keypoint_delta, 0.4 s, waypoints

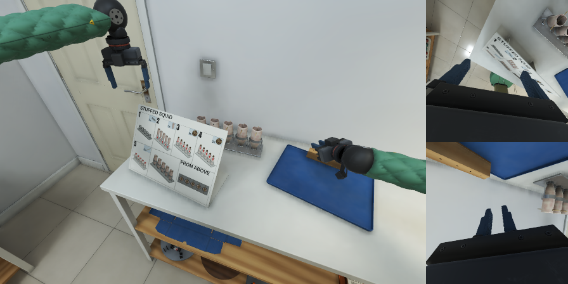R 434 498 594, -7 45 89, -93 29 -22, 22. L -299 267 658, 0 100 0, 100 0 0, 110. Base. Camera 641, 0 63 78, 100 0 0

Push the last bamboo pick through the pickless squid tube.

R556514468555497489560477519 L500500500 B500500500
